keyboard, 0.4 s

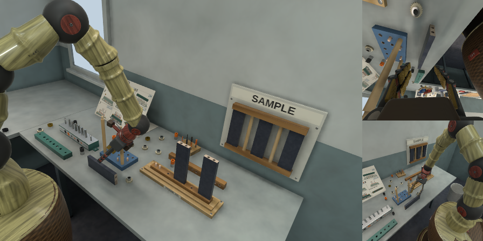R -276 676 869, -56 77 30, -37 9 -93, 70. Base. Camera 812, 4 48 88, 100 -9 0

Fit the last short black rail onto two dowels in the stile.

> a19 f25 w9 i2 e11 j13
